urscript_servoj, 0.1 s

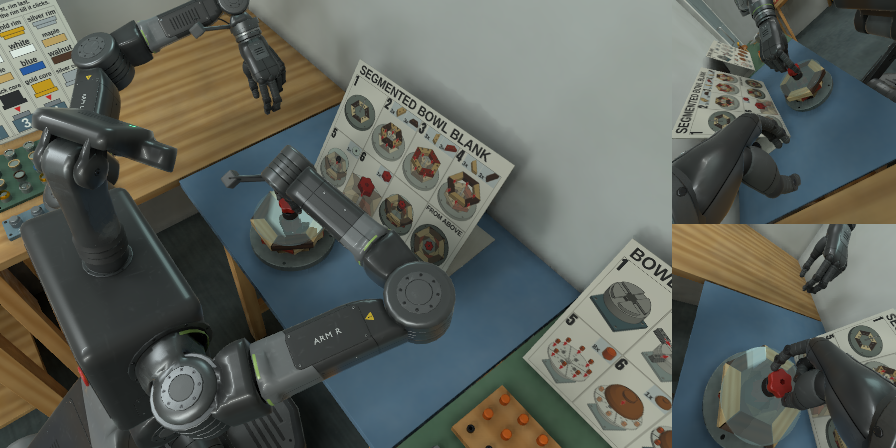R joints 108 20 -86 116 78 -64 44, 384 84 119, 0 0 -100, 54 84 0, 10, tips -4 29 124, 34 64 125, 7 44 69, -10 41 63, -21 40 56. L joints 116 61 -96 76 131 -92 -71, 487 344 164, 0 1 -100, 1 100 1, 48, tips 15 -15 125, 23 -78 126, 6 -79 126, -10 -40 66, -21 -39 60. Torso joints 212. Base. Camera 59 -530 931, 36 50 -79, 80 -59 -1
servoj([1.8874, 0.3490, -1.5023, 2.0256, 1.3552, -1.1194, 0.7741]) # right
rq_move(227) # right
set_thumb([-0.004, 0.029, 0.124]) # right
set_index([0.034, 0.064, 0.125]) # right
set_middle([0.007, 0.044, 0.069]) # right
set_ring([-0.010, 0.041, 0.063]) # right
set_little([-0.021, 0.040, 0.056]) # right
servoj([2.0264, 1.0688, -1.6714, 1.3220, 2.2921, -1.6068, -1.2394]) # left
rq_move(127) # left
set_thumb([0.015, -0.015, 0.125]) # left
set_index([0.023, -0.078, 0.126]) # left
set_middle([0.006, -0.079, 0.126]) # left
set_ring([-0.010, -0.040, 0.066]) # left
set_little([-0.021, -0.039, 0.060]) # left
set_torso([0.212])
set_base([0.000, 0.000, 0.0000])

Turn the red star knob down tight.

rq_move(255) # right
set_thumb([0.007, 0.035, 0.124]) # right
set_index([0.026, 0.058, 0.123]) # right
set_middle([0.007, 0.044, 0.070]) # right
set_ring([-0.010, 0.041, 0.062]) # right
rq_move(128) # left
set_thumb([0.015, -0.016, 0.125]) # left
set_little([-0.021, -0.039, 0.059]) # left
